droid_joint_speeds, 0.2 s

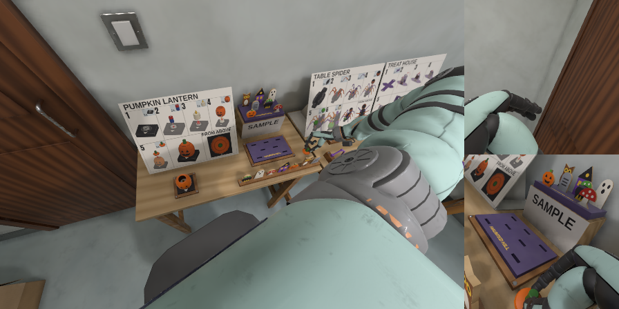R joints 32 100 -103 79 15 57 57, 233 -566 61, -7 40 -91, 98 18 0, 3, tips 12 27 105, 13 48 106, 5 37 58. L joints 47 141 7 139 -119 95 -45, 331 319 616, 92 -8 -39, -9 -100 0, 81, tips 13 10 103, 18 -89 104, 3 -89 105. Torso joints 315. Base. Head -32 54. Camera 81 -40 631, 45 -31 -84, -53 -85 3

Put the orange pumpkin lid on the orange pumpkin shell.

[0.19, 0.30, 0.05, 0.44, -0.15, -0.23, 0.30, 1.00, 0.000, 0.000, 0.000, 0.000, 0.000, 0.000, 0.000, 0.000, 0.000, 0.02, -0.01, -0.02, 0.00, 0.00, 0.00, -0.01, 0.00, 0.000, 0.000, 0.000, 0.000, 0.000, 0.000, 0.000, 0.000, 0.000, 0.000, 0.000, 0.000, 0.00, 0.00, 0.00]
